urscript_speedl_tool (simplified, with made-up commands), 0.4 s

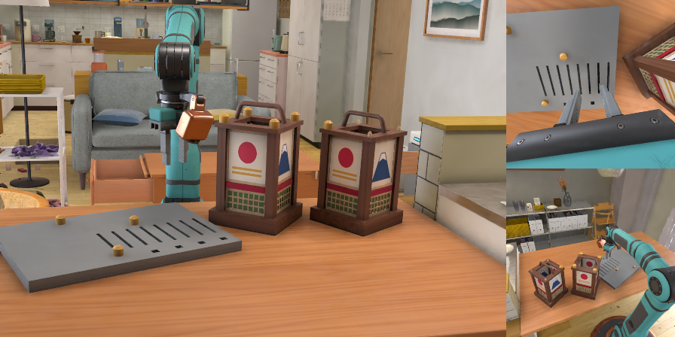R -171 330 1440, 0 100 0, 73 0 68, 36. Camera 519, 1 24 97, 100 -3 0

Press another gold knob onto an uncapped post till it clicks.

speedl(in_tool([0.110, -0.120, 0.143, 0.00, 0.01, 0.02]), a=5)
rq_move(172)
